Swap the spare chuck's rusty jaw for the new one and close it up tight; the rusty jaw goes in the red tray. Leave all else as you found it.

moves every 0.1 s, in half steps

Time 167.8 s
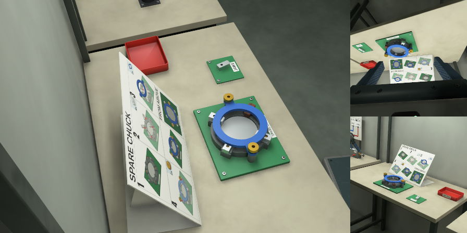C550 R607659398444583504503506400110e705596454

hold
B505500500
B517500500
B532500500
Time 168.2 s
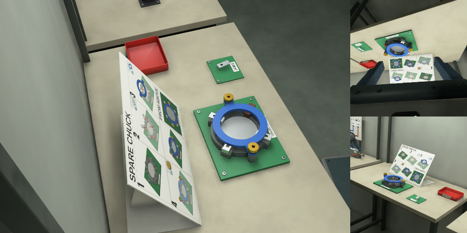C550 R605658398444583504503506400110e702596454

B545500500
B553500500
B555500500
B551500500
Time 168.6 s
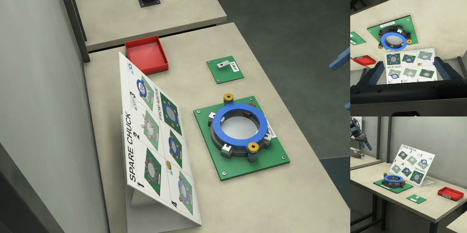C550 R579659396444583504503506400110e681596452

B542500500
B528500500
B513500500
hold
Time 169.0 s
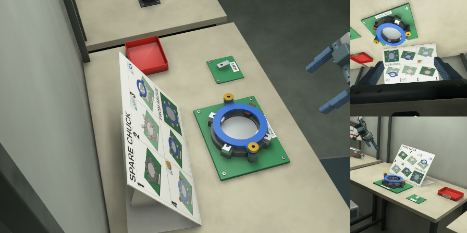C550 R569659395444583504503506400110e667596451

hold
hold
hold
hold
R488500501493510498460
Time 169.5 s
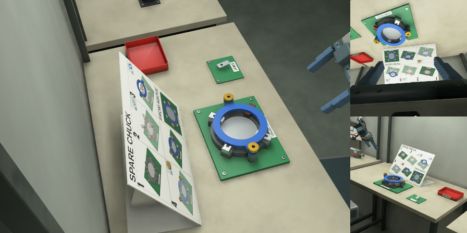C550 R569659395444583504503506400110e668596451

R472502503485522496460
R450510506473540492460
R436518507465560490475
R434530506458574488500
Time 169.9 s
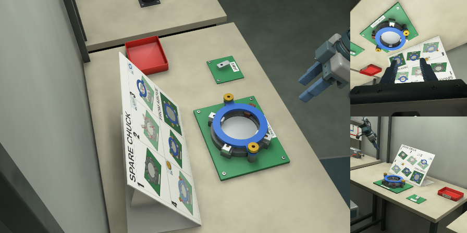C550 R560661396450587504473489404046e660597444

R439540505455580486500
R450544508457584486500
R460548506461584485500
R467552502463586484500
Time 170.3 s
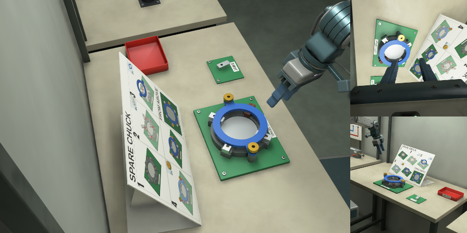C550 R548670398463593503421470446046e647599435

R472556503466588486500
R476558504471590484500
R482558502473590484500
R484560500476590485500
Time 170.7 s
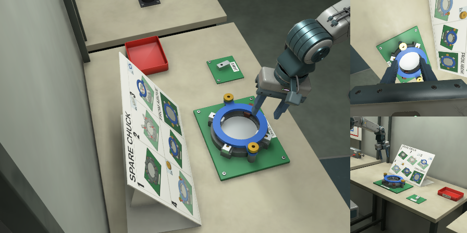C550 R543683398477597502404477516046e636603428

R488562501480590484500
R490566500484592483500
R492568500486592483500
R494572501490588484500
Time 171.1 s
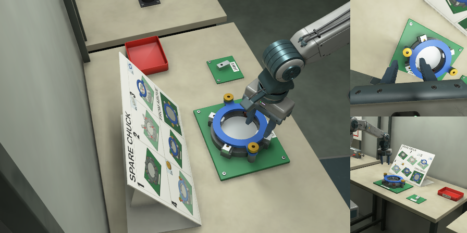C550 R541697398490600501436493576046e626609420

R496570501494580485500e462536454
R498556500497558488500e474532453
R500536498499534494500e489526455
R500518502500518498500e498518467
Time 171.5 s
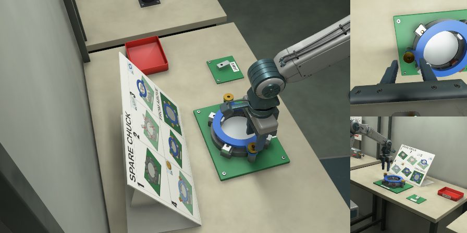C550 R540710398500600501476499597046e620616410

R500508500500508498500e500510484
R500504500e499502494
Re500500498
hold
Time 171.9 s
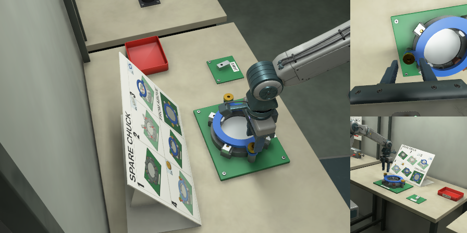C550 R540711398500600500479500598046e620617408

hold
R500512502500500500496e500506490
R500524502e499514478
R500532500e497518472
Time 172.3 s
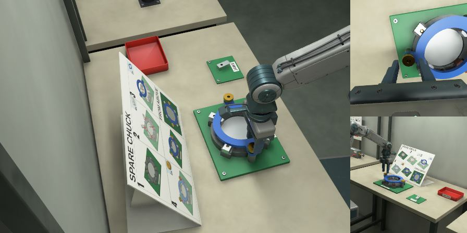C550 R540714398500600500479500598042e620619406

R500532500e495518472
R500522502e498512482
R502512500
R500504500
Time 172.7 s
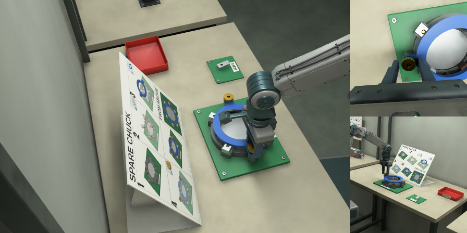C550 R540719398500600500479500598042e620621402

R500502500
hold
R500500502500500500460
R500500500500500500460
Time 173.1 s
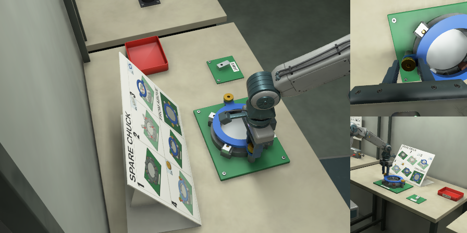C550 R540719398500600500479500598030e619621402

R500500500500500500460
hold
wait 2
R500500500500454500500
R500500500500410500500
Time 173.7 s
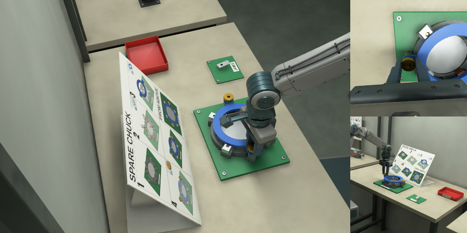C550 R540719398500600500457500590029e619621403

R500500500500394500500
R500500500500392500500
R500500500500392500500
R500500500500394500500
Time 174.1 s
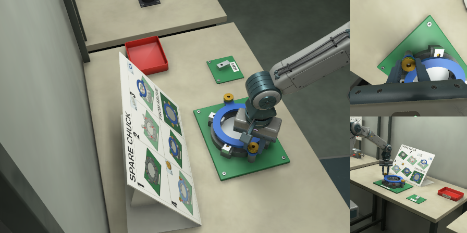C550 R540719398500600501405500531029e617618410

R500500500500394500500
R500500500500392500500
R500500500500392500500
R500500500500392500500
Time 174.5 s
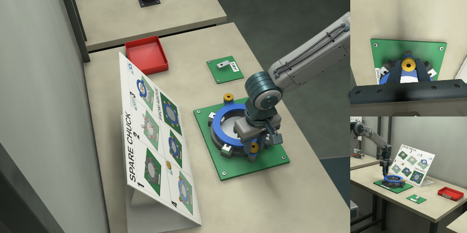C550 R540719398500600501412500452029e615617416

R500500500500394500500
R500500500500394500500
R500500500500392500500
R500500500500392500500
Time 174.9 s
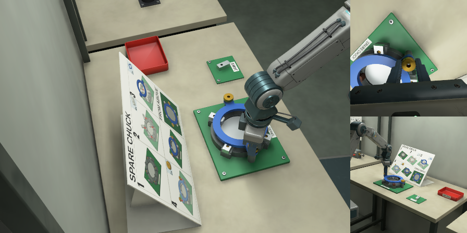C550 R540719398500600500475500403029e613616422

R500500500500392500500
R500500500502392500500
R500500500502394500500
R500500500502394500500
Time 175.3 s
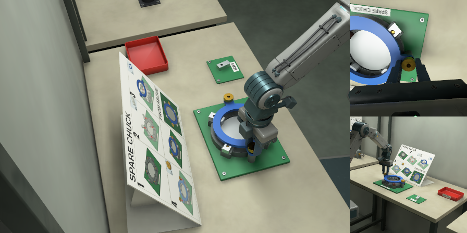C550 R540719398500600500553500415029e611616428

R500500500502392500500
R500500500500392500500
R500500500500394500500
R500500500500394500500
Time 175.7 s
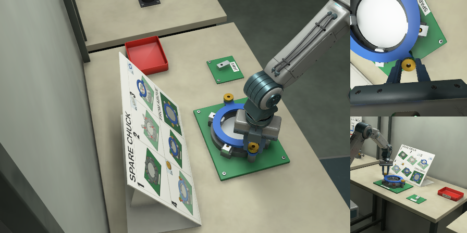C550 R540719398500600500598500481029e608616434

R500500500500392500500
R500500500500392500500
R500500500500394500500
R500500500500394500500
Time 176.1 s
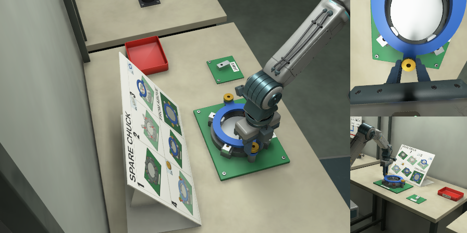C550 R540719398500600500581500558029e606618440

R500500500500392500500
R500500500500392500500
R500500500502392500500
R500500500502392500500
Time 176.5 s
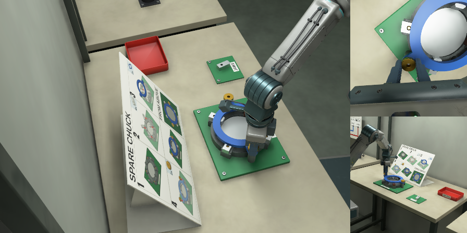C550 R540719398500600500513500599029e603620446

R500500500500394500500
R500500500500400500500
R500500500500438500500
R500500500500478500500
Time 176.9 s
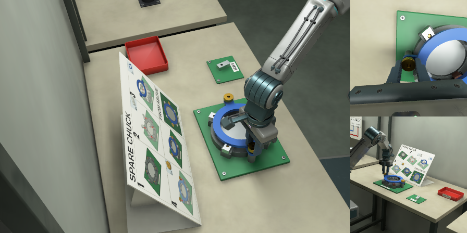C550 R540718398500600500457500590029e600622451

hold
hold
R500500500500502500510
R500500500500502500509
hold
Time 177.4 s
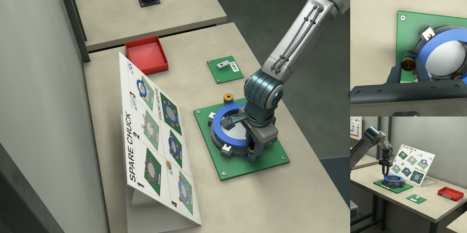C550 R540718398500600500457500590029e600622451

hold
hold
hold
R500500500500506500500
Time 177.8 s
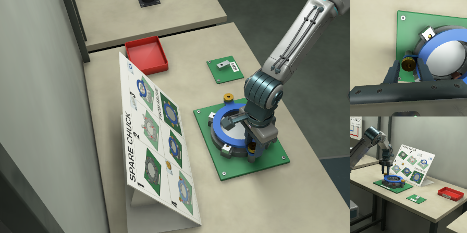C550 R540719398500600500457500590038e600622451

R500500500500544500500
R500498500500586500500
R502498500500604500500
R500498500500608500500
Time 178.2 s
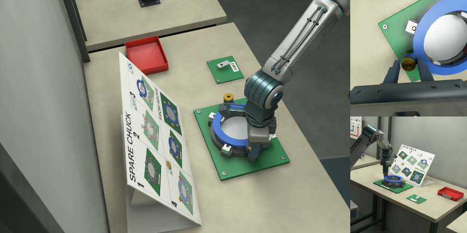C550 R540718398500600500509500600038e602620447

R500500500500608500500
R500500500500606500500
R500500500500606500500
R500500500500608500500
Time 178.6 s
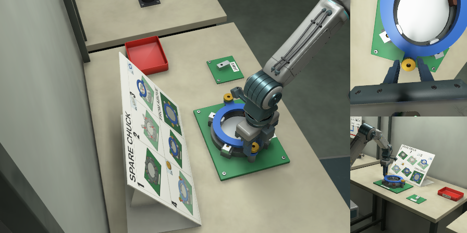C550 R540719398501600500584500554038e605618441

R500500500500608500500
R500500502500606500500
R500500502500606500500
R500500500500608500500
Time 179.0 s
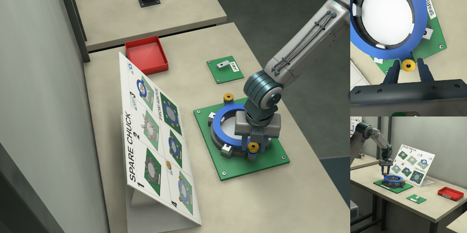C550 R540719398500600500597500475038e608616435

R500498500500608500500
R500498500500606500500
R500500500500606500500
R500500500500608500500
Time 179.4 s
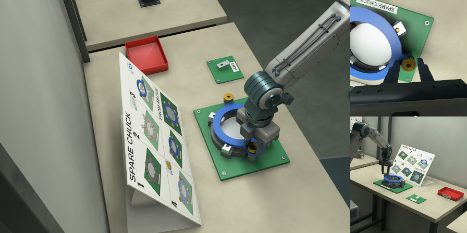C550 R540718398500600500557500418038e610616429

R500500500500608500500
R500500500500606500500
R500500500500606500500
R500500500500608500500
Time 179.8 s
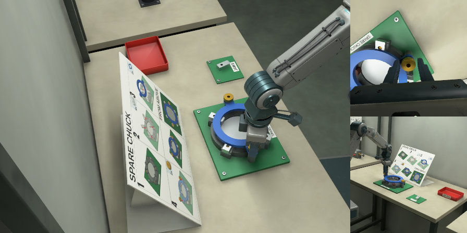C550 R540718398500600500470500405038e613616424

R500500500500608500500
R500500500500606500500
R500500500500606500500
R500500500500608500500
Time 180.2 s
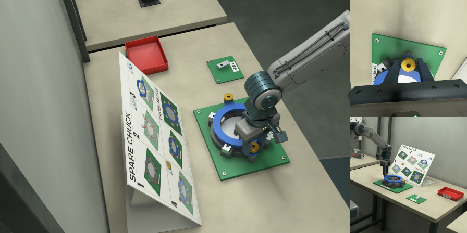C550 R540718398500600500415501448038e614616418

R500500502500608500500
R502500501500606500500
R502500500500606500500
R500500500500608500500e512510464
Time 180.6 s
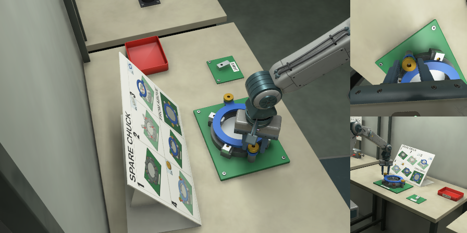C550 R541718398501600500404501526038e617618412

R498500500500608500500
R500500500500606500500
R500500500500606500500
R500500500500600500500
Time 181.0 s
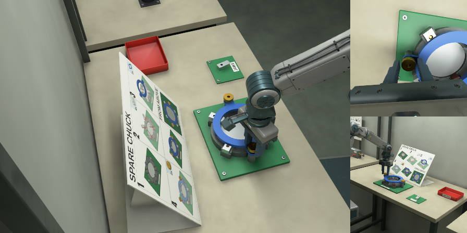C550 R540718398501600500453500588038e619620405

R500500500500562500500
hold
hold
R500500500500500500500
hold
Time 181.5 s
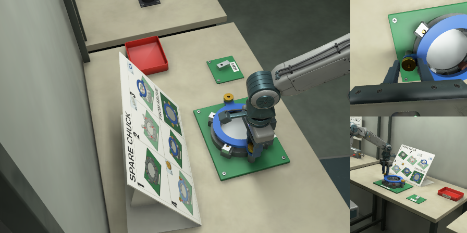C550 R540718398501600500479500598038e619621402

R500500500500500500462
hold
hold
hold
R500500500500492500500
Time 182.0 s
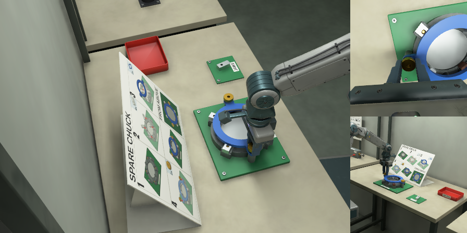C550 R540718398501600500479500598028e619621402

R500500500500454500500
R500500500500414500500
R500500500500396500500
R500500500500394500500
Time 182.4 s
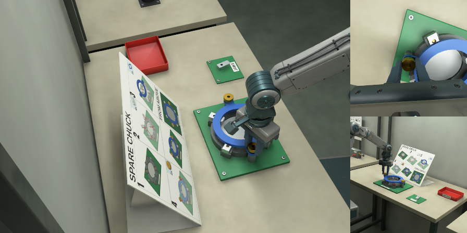C550 R540718398501600500432500573028e618619407

R500500500500394500500
R500500500500392500500
R500500500500392500500
R500500500500392500500
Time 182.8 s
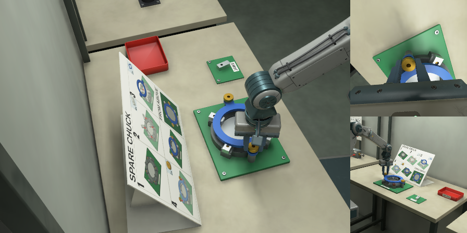C550 R540718398501600501401501511028e616617413

R500500500500394500500
R500500500500394500500
R500500500500392500500
R500500500500392500500
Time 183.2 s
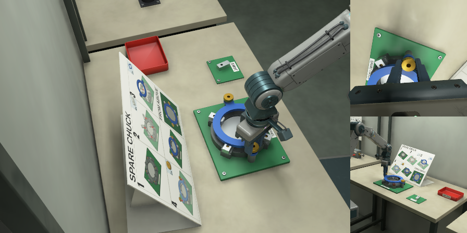C550 R540718398500600501424501435028e614616419

R500500500500392500500
R500500500500392500500
R500500500500394498500
R500500500500394498500
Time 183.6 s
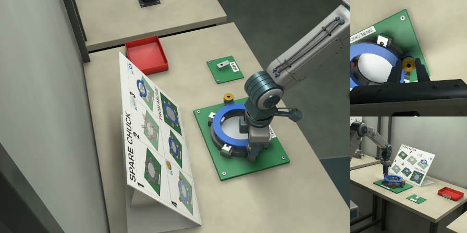C550 R540718398500600500505500400028e612616425

R500500500500392500500
R500500500500392500500
R500500500500394500500
R500500500500394500500
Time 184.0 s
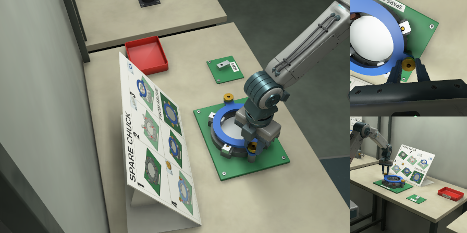C550 R540718398500600500569500428028e610616431

R500500500500392500500
R500500500500392500500
R500500500500392500500
R500500500500392500500
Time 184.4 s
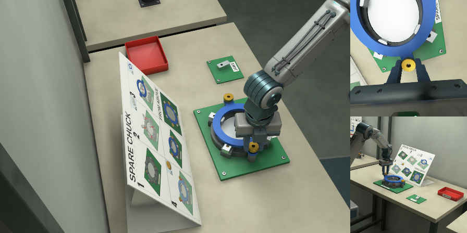C550 R540718398500600500599500512028e607617437

R500500500500394500500
R500500500500394500500
R500500500500392500500
R500500500500392500500
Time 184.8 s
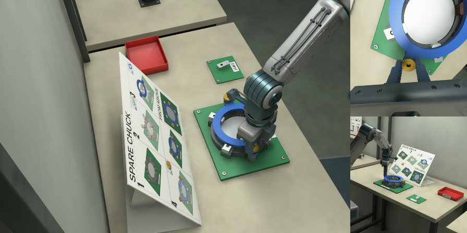C550 R540718398500600500568500574028e604618443

R500500500500394500500
R500500500500394500500
R500500500500392500500
R500500500500400500500
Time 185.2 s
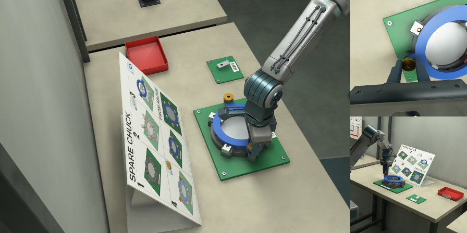C550 R540718398501600500493500600028e601621449

R500500500500438500500
R500500500500478500500
hold
hold
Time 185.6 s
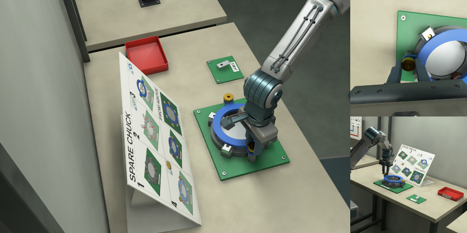C550 R540718398501600500456500590028e600622451

R500500500500500500510
hold
hold
hold
R500500500500508500500
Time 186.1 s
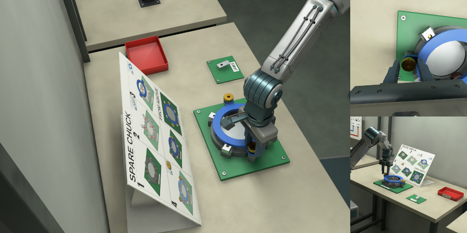C550 R540718398501600500457500590038e600622451

R500500500500546500500
R500498500500586500500
R502498500500604502500
R500500500502606501500
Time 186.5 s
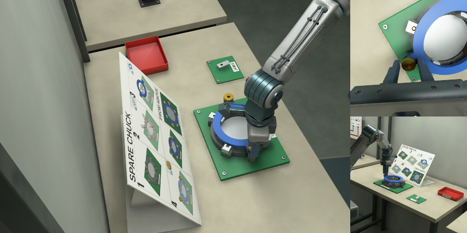C550 R541718398500600500519500598038e603620447

R500500500500606500500
R500500500500608500500
R500500502500608500500
R500500500500608500500
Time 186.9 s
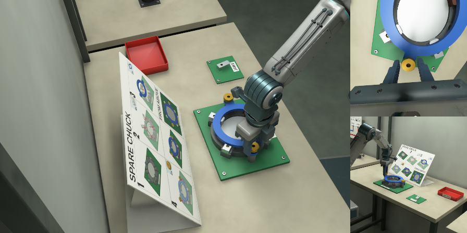C550 R540718398500600500579499562038e605618441

R500498500500606500500
R500498500500606500500
R500500500500608500500
R500500500500608500500
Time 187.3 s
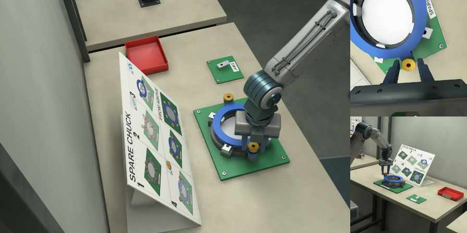C550 R540718398501600500597500475038e608616435

R500500502500606500500
R500500502500606500500
R500500500500608500500
R500500498500608500500
